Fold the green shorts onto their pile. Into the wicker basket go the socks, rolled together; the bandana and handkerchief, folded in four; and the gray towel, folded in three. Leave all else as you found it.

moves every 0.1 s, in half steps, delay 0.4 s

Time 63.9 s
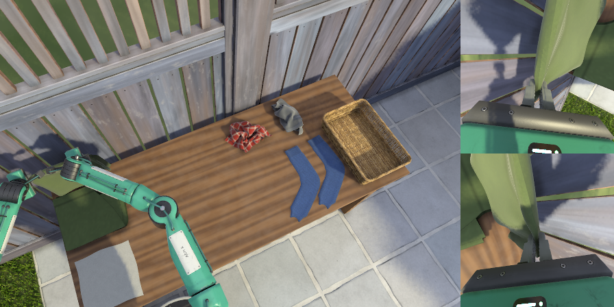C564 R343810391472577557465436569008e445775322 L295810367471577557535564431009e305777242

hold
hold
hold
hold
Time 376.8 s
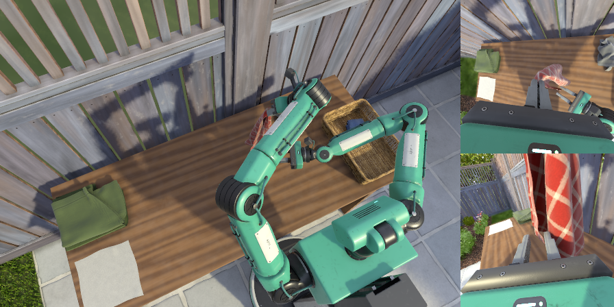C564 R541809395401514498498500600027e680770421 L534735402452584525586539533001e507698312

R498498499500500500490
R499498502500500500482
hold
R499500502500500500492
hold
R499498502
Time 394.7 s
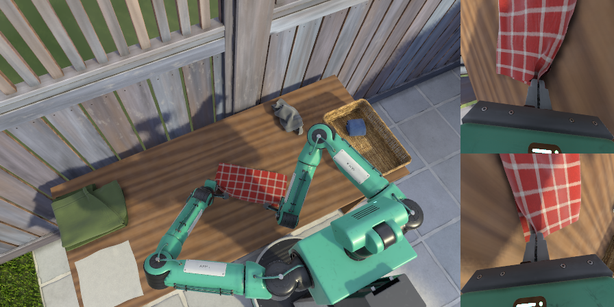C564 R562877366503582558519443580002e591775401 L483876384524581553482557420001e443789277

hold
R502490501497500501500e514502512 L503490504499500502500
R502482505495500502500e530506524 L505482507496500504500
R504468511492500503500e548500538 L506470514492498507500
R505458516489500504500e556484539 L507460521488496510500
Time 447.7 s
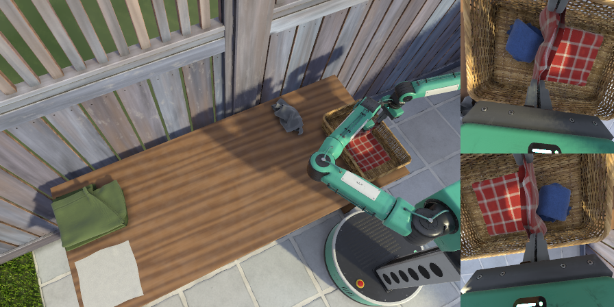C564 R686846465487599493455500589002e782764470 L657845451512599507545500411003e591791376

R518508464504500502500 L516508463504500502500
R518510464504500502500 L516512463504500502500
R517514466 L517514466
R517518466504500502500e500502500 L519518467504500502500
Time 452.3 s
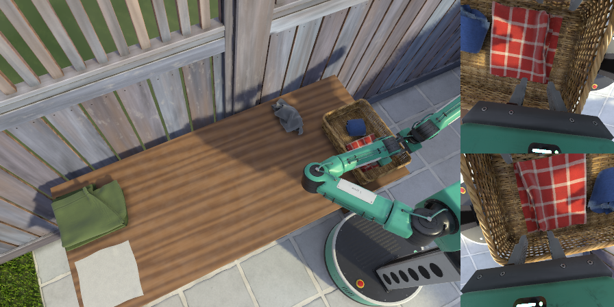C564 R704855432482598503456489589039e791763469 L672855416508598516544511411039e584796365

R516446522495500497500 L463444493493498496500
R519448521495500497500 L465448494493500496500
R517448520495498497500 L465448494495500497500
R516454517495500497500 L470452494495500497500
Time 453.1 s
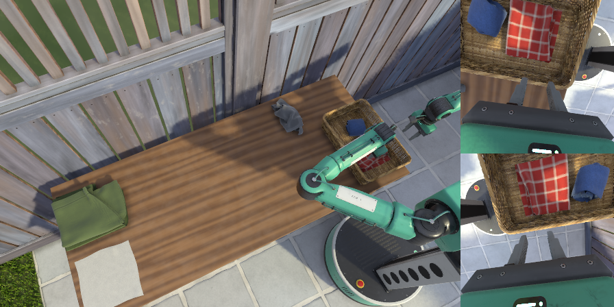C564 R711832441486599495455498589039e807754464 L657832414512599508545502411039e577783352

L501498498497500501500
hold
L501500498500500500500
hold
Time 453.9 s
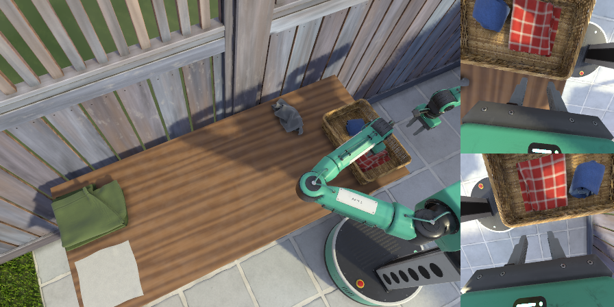C564 R712828442488599493455500589039e808753463 L654828413512599507545500411039e576782350

B500517500
B500521500
B500524500
B501527500
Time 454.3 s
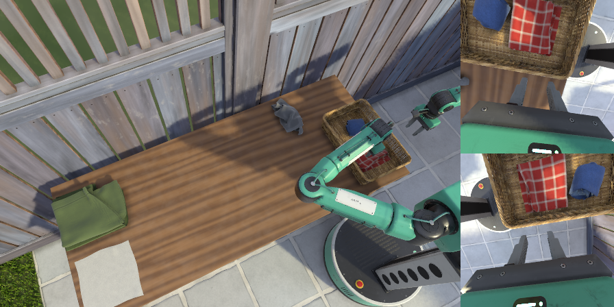C564 R710828441488599493455500589039e805753462 L652828412512599507545500411039e573782349

B501531500
B500535500
B500538500
B501541501
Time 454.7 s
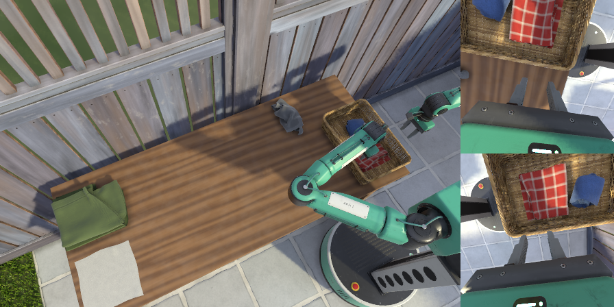C564 R702828437488599493455500589039e797753457 L644828408512599507545500411039e564782345

B501545501
B500548500
R499498497 B500551500
B501553500
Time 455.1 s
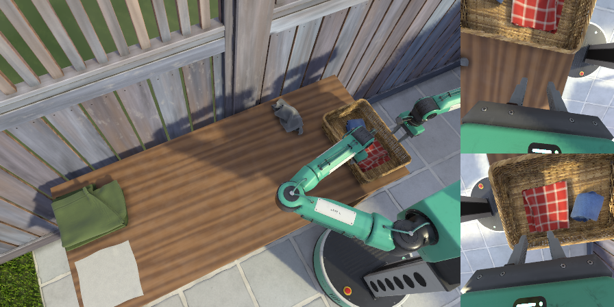C564 R690828432488599493455501589039e786753452 L632828402512599507545500411039e554782340

B501556500
B501559500
B500562500
B500563500
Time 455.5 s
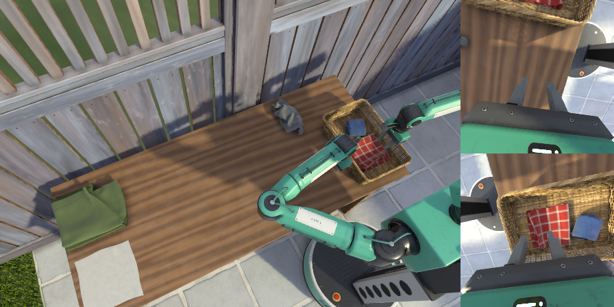C564 R669828421488599493455500589039e763753441 L611828392512599507545500411039e531782328

B500566501
B501567501
B501570500
B501572500
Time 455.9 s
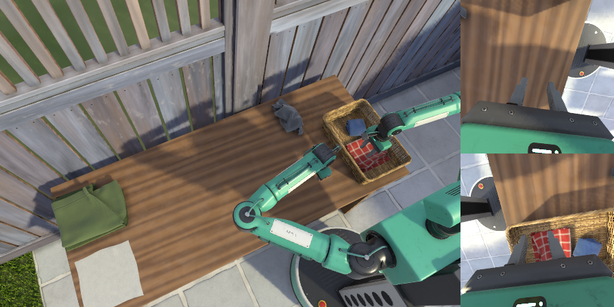C564 R647828410488599493455501589039e740753429 L589828381512599507545500411039e507782316

B501572500
B501574501
B501576500
B500577500
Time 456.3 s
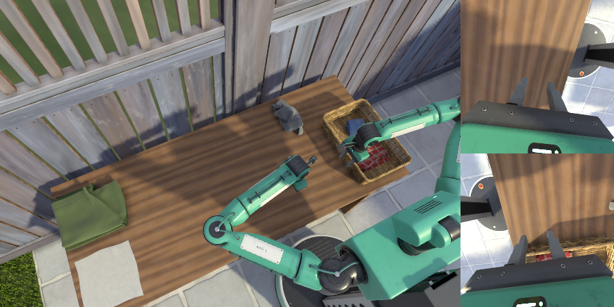C564 R620828397488599493455500589039e713753416 L562828368512599507545500411039e481782303

B500576500
B501577501
B501577501
B501579500
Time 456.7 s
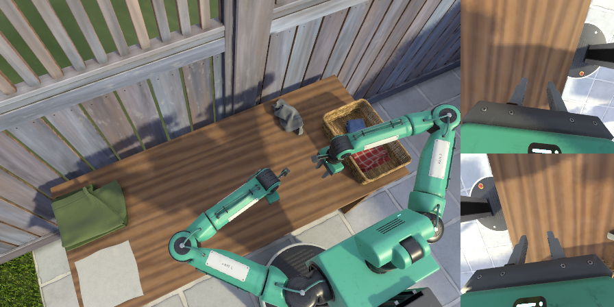C564 R592828383488599493455500589039e685753402 L534828354512599507545500411039e452782289

B501579500
B501578500
B501578501
B501577500
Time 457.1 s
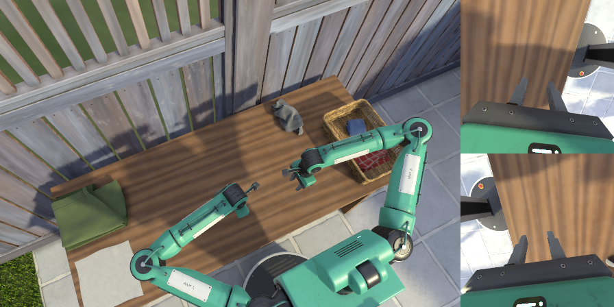C564 R562828368488599493455500589039e655753388 L504828339512599507546500411039e423782274

B501577500
B500575500
B500574501
B501574501
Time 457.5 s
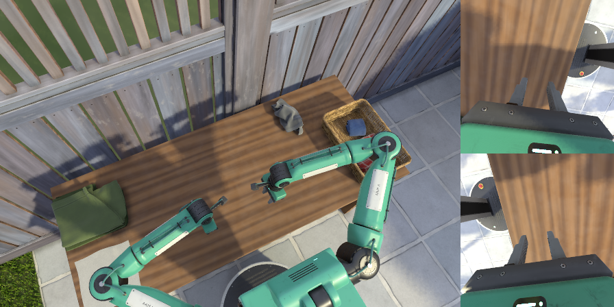C564 R536828355488599493455500589039e632753377 L478828326513599507546500411039e400782263

B501573500
B501571500
B501568500
B501567501
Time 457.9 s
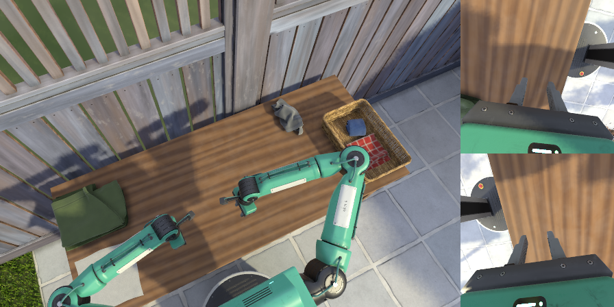C564 R507828341488599493455500589039e603753362 L449828311513599507546500411039e372782248

B500565500
B500563500
B501560500
B501557501
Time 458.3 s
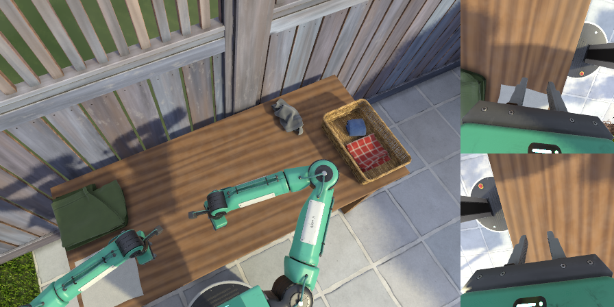C564 R477828326488599493455500589039e570753346 L419828296513599507546500411039e338782231

B500555500
B500553500
B501549500
B501546501
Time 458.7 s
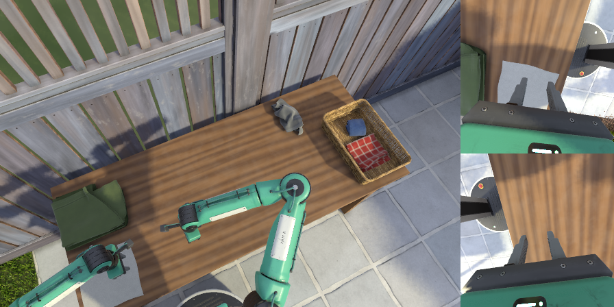C564 R453828314488599494454500589039e547753334 L395828284513599507546500411039e315782220

B500543500
B500540500
B500536500
B501533500
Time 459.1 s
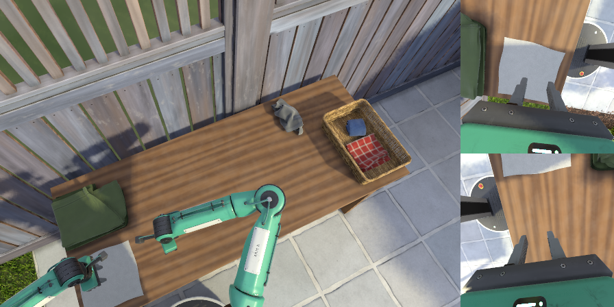C564 R433828304488599494454500589039e528753325 L376828274513599507546500411039e296782210

B501529500
B500526500
B500522500
B500518500
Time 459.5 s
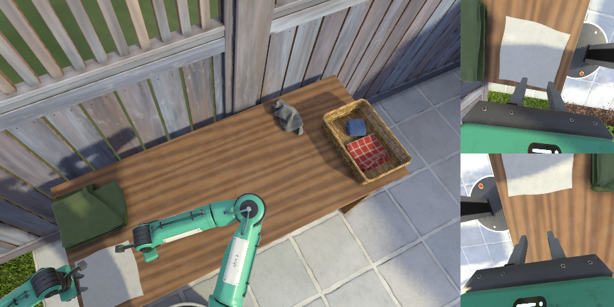C564 R420828297488599493454500589039e517753319 L363828268513599507546500411039e285782204

B500514500
B500511500
B500507500
hold
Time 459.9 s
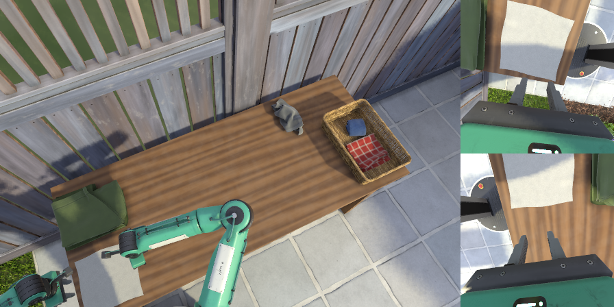C564 R410828292488599493454501589039e507753314 L352828263513599507546500411039e275782199

hold
hold
R500506500 L502506501
R494516499 L497516501
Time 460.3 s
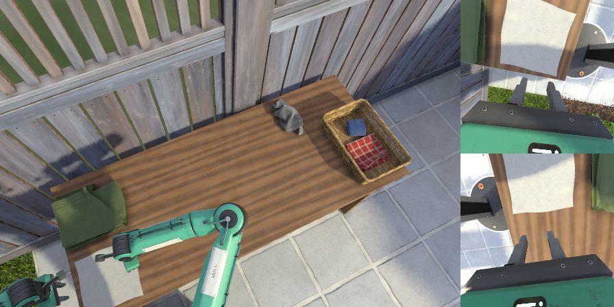C564 R406828290488599493454500589039e502753312 L348828260513599507546500411039e271782197

R489530499500502500500 L496532503500502500500
R488542498 L495542504
R487552500500502500500 L496552507500502500500
R484558501e468524513 L495556509
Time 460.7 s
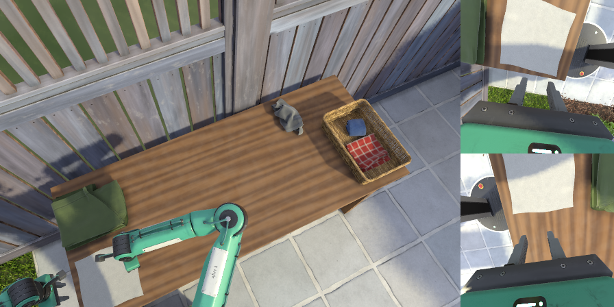C564 R406829290488599493454500589039e501754312 L348829261512599507546500411039e271783197

R483558502500502500500 L495558509500502500500
R482558500500504500500 L495558509
R484556501 L496558507500502500500
R484558501502502501500 L496556507500504500500e504522502
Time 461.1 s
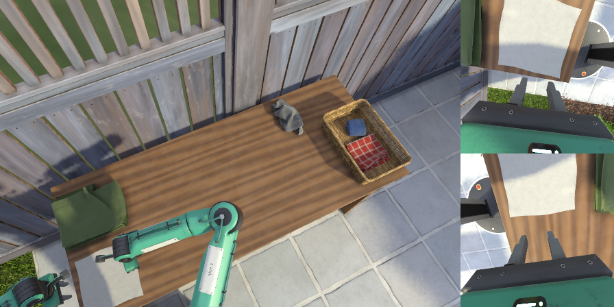C564 R403838291488599493455501590039e496758315 L347839262513599506545500411039e271789197

R483556502501502503500 L495556509
R483556502 L495556509502502501500
R484554501500502500500 L495554506
R487548500500502500500e472522506 L497548505500502500500
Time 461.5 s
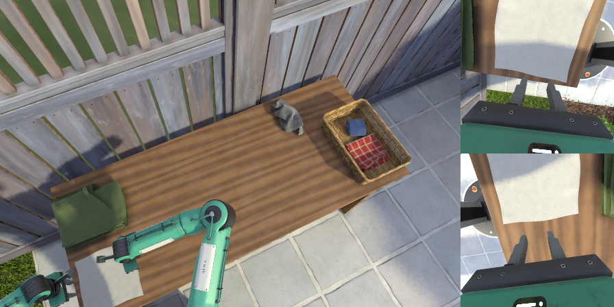C564 R399851291488599494457501590039e490765317 L346851264513599506543500410039e272794197

R489534499502502501500e476516503 L498534504
R493520501502502501500 L499522502
R498510499 L500510500
hold
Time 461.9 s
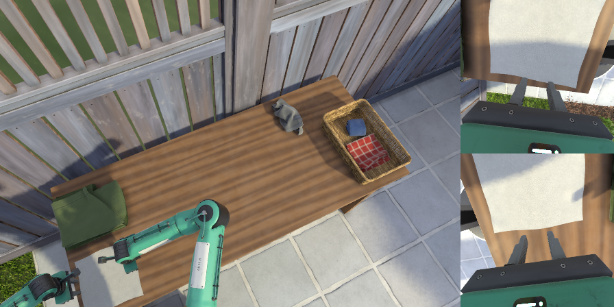C564 R395864292488599494458501591039e484771319 L345863266513599506542500409039e273800197

hold
hold
R501502498 L500502500
R501510498 L500510500
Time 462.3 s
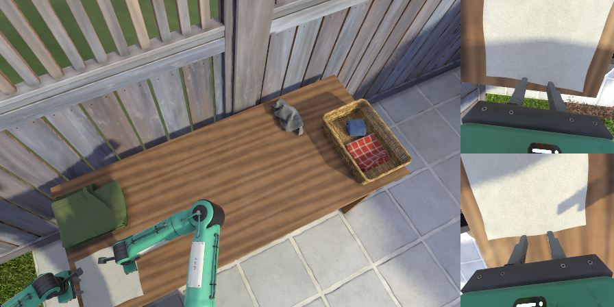C564 R394868292487599494459500591039e482773319 L344868267513599505541500409039e273801198

R501520498 L499520497
R501528498 L499528497
R502530496 L499530497502502501500
R502530496 L499530497
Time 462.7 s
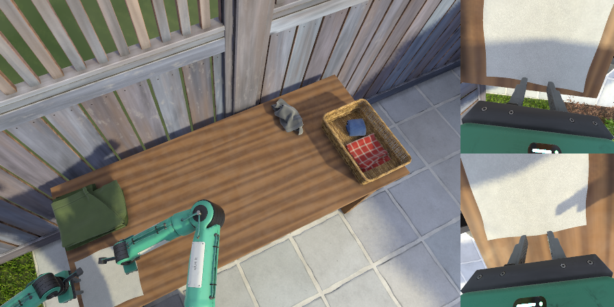C564 R394869292487599494459500591039e482774319 L344869267513599506541500409039e273802198

R500522496 L499522497
R500514496 L498514499
R501506498
L501502498
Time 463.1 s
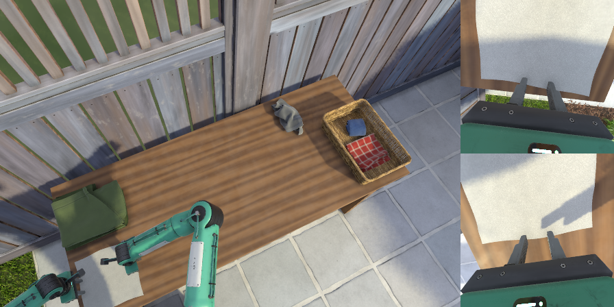C564 R394875292487599494459500591039e480778319 L344875267512599506540500409039e274805197

hold
hold
hold
R501500498 L501500498
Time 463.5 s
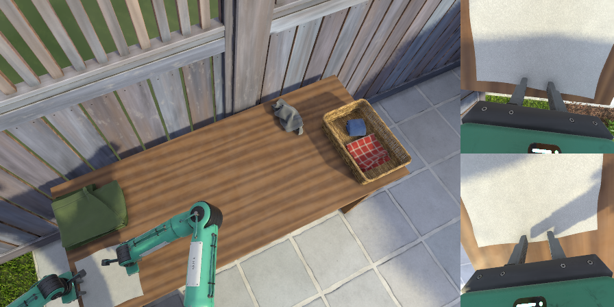C564 R394878292487599494459500591039e480779319 L343878267512599506540500409039e274806197

R501504498 L501502498
R501506498 L501504498
R501504498 L503504499
R501504498 L503504499
R499504497 L503504499
R499504497 L501506498
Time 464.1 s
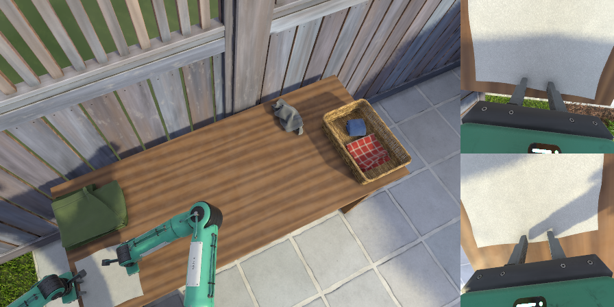C564 R394878292487599494459500591039e480780319 L343878267512599506540500409039e274806197

R501504498 L501506498
R501506498 L501506498
hold
hold
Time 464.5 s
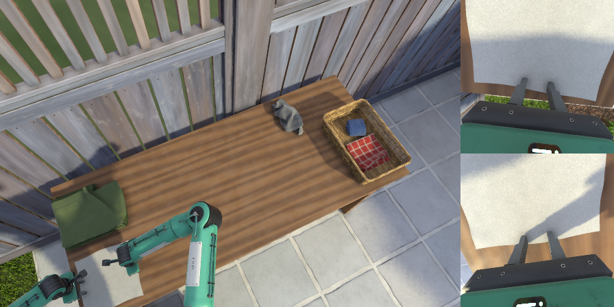C564 R393879292487599495459500591039e479780319 L344879267512599506540500409039e275807197

R501504498498500499495 L501504498500500500494
hold
hold
hold
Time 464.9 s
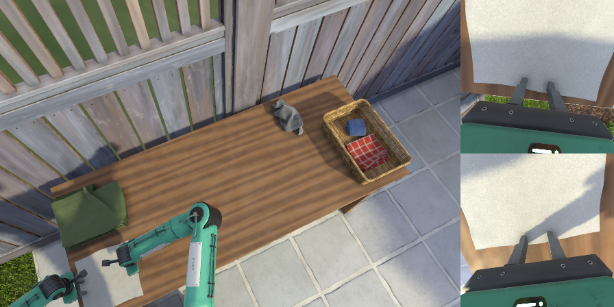C564 R393879292487599495459499591039e479781319 L344879267512599506540501409039e275807197

hold
L501502498
hold
L501504498
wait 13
R501506498
hold
hold
R503504499
hold
hold
hold
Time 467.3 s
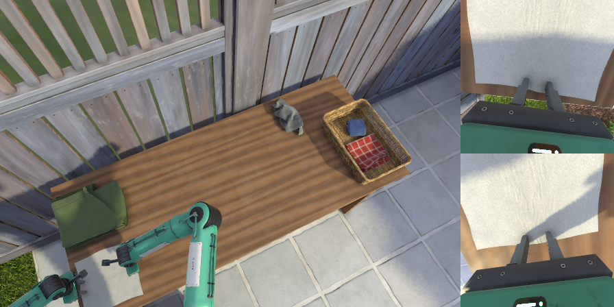C564 R393879292487599495459500591034e479781319 L344879267512599506540501409033e275807197

hold
hold
R501506498
hold
hold
R501504498
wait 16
R501506498500500500493 L501504498500500500494
hold
R504504497
R504504497
hold
hold
R502506496
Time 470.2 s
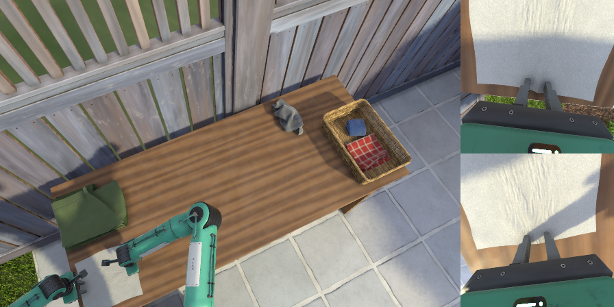C564 R393879292487599495459499591027e479781319 L344879267512599506540500409027e275807197

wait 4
R504504497
hold
hold
R501506498
hold
hold
R502504496
hold
hold
hold
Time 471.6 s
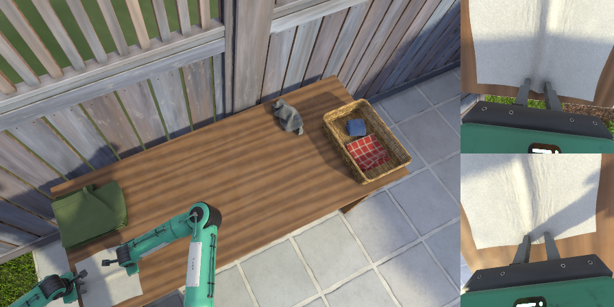C564 R393879292487599495459499591027e479781319 L344879267512599506540500409027e275807197

hold
hold
hold
hold
R501506498
hold
hold
R503504499
hold
hold
hold
R502506496
hold
hold
R501504498
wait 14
R501506498498500499493 L501506498500500500493
L501504498
R504504497
hold
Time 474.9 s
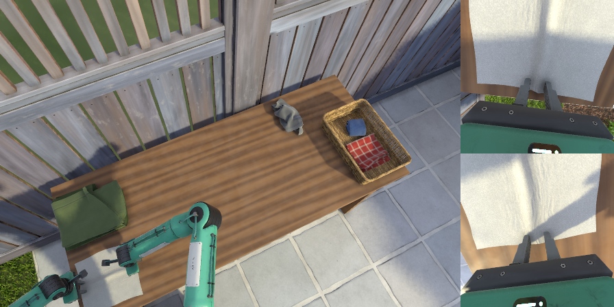C564 R393879292487599495459499591027e479781319 L344879267512599506540500409027e275807197

R504504497499500502493 L500504500500500500493
R502506496
R502504496500500500495 L501504498500500500495
hold
R503504499498500499495 L499504497500500500495
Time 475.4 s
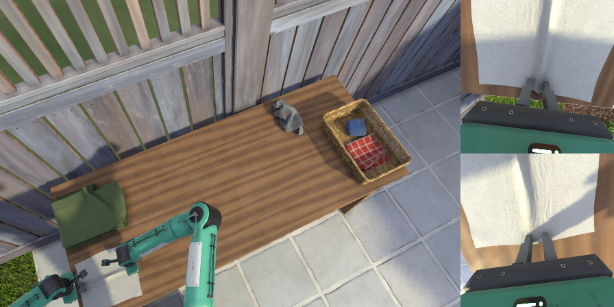C564 R393879292487599495459500591013e479781319 L344879267512599506540500409013e275807197

R503506499
hold
hold
R503504499
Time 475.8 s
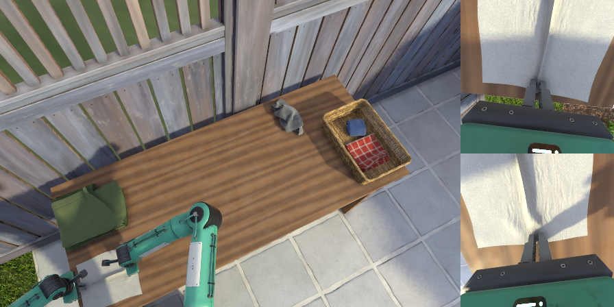C564 R393879291487599495459499591002e479781319 L344879267513599506540500408002e275807197

L501506498
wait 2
R503498499 L498498499
R503490499 L498490499500498500500
R504474497501498498500 L500474500
R504460497 L501460498500498500500
R504452497502498501500 L499452497
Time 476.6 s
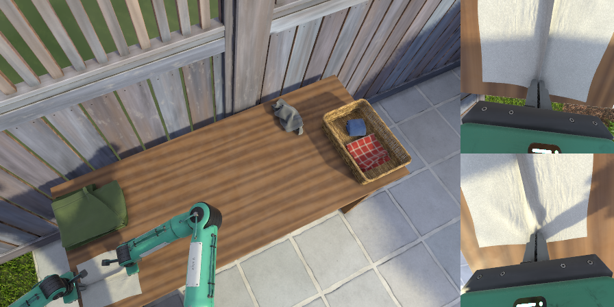C564 R393879291487599494459500591002e479781319 L344879267513599506540500408002e275807197

R504450497 L498452499500498500500
R504450497501498498500 L500450500
R503452499e505470498 L500450500
R503452499e508468497 L498450499
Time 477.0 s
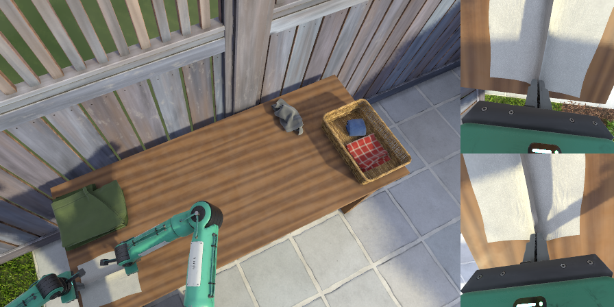C564 R393872291487599494458500591002e481777319 L344872267513599506542500409002e274804197

R503450499e506470497 L498450499
R504450497e506474497 L500450500499500502500
R503452499500502500500e511478497 L501450503
R506458501500504500500e513480496 L501458507499504502500
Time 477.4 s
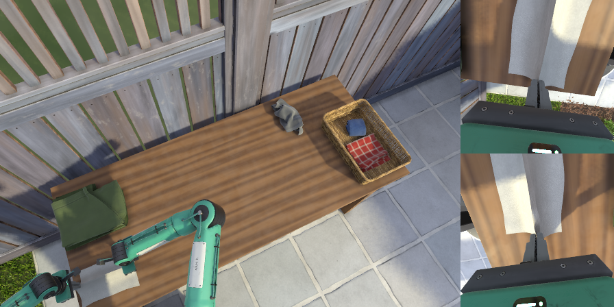C564 R394862291488599494457500590002e483771319 L343862268513599506542500409002e273800197

R512464504500508500500e516480495 L504464513500508500500
R517472507500512500500e521484495 L509470527500512500500
R520478508501514498500e522490496 L511478535500514500500
R524482510501516498500 L512484542499516502500
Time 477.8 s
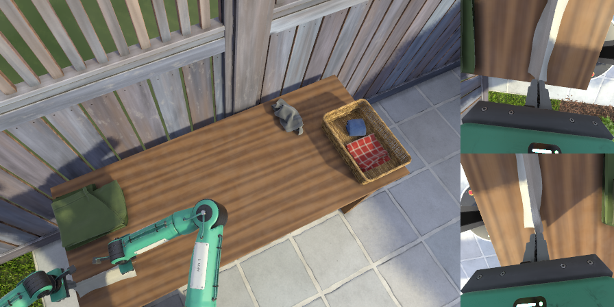C564 R394852291487599494459500591002e486765318 L344852268513599506541500409002e272795198

R524486510500518500500 L514486543499518502500
R524486510500518500500 L514484543500518500500
R524486510500518500500 L514484543500518500500
R522486509501518498500 L514486543502518501500
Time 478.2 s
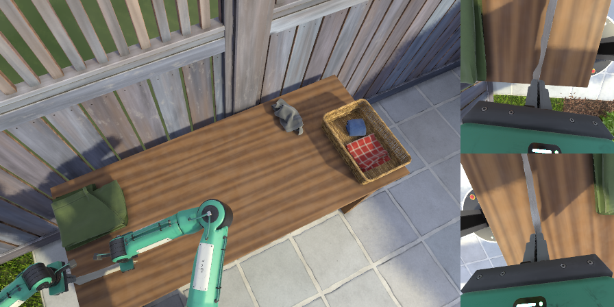C564 R398847293487599496468500595002e491762317 L345847275513599504532500405002e275793205

R522488509501518498500 L514490543502518501500
R521494511500518500500 L514494543500518500500
R519498512500518500500 L515496544500518500500e528496542
R519500512499516497500 L517498545502516501500e530492543
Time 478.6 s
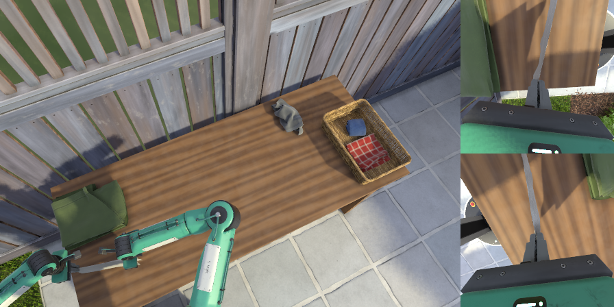C564 R402844296486599498481500598002e497761315 L348844285514599502519500402002e280792214

R517500511501516498500 L517500545502516501500
R516500513500516500500 L516502542500516500500
R514500512500516500500 L516500542500516500500
R516500513500516500500e512496495 L516500542502516501500
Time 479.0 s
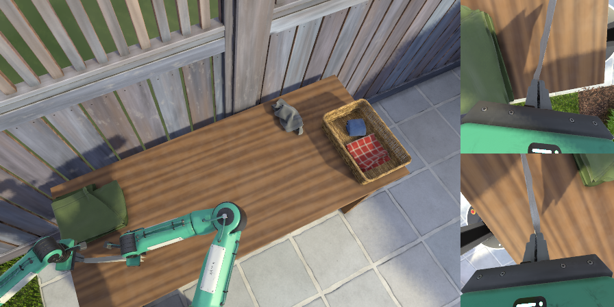C564 R406844298486599499493500600002e502761314 L352844295514599501507500400002e285791222

R517500511500516500500 L515500544502518501500
R515500510500516500500 L516500542500516500500
R515500510501518498500 L516500542501516498500
R515500510501516498500 L515500540503516499500
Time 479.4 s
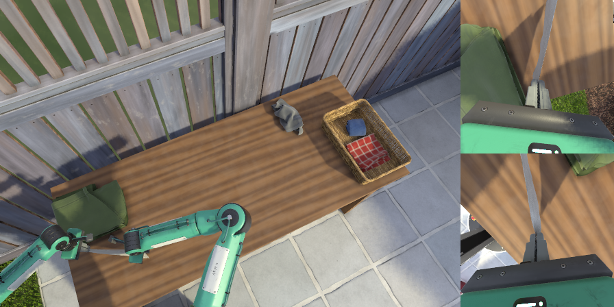C564 R410844302486599501505500600002e506761313 L355844304514599499495499400002e292791230

R513500509500514500500 L513500536502514501500
R511500506500510500500 L510498528502510501500
R507500504501508498500 L505498516502506501500
L501498507
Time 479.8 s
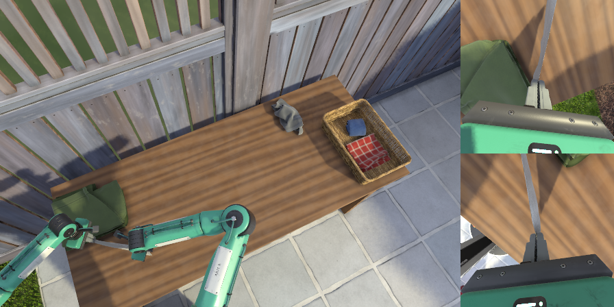C564 R413844304487599503517500599002e509762312 L359845314514599497483500402002e299791237

R501498498
L496498498500500500500
hold
hold
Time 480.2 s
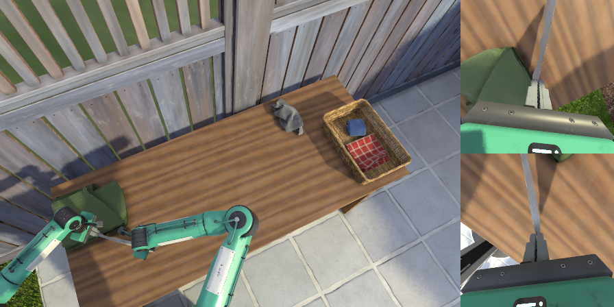C564 R414845306487599504523499597002e511762311 L361845318514599497477500403002e304791241

hold
hold
hold
hold
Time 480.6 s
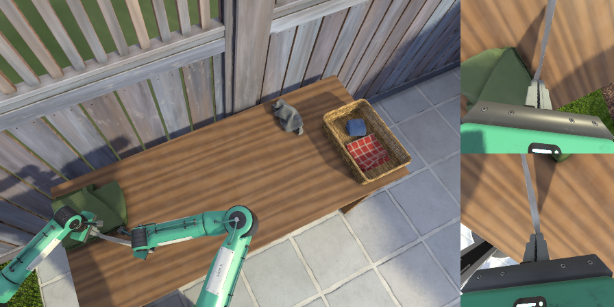C564 R415845306487599504523499597002e511762311 L361845319514599496477500403002e304791241

hold
hold
hold
R498504490 L496502491502500501500
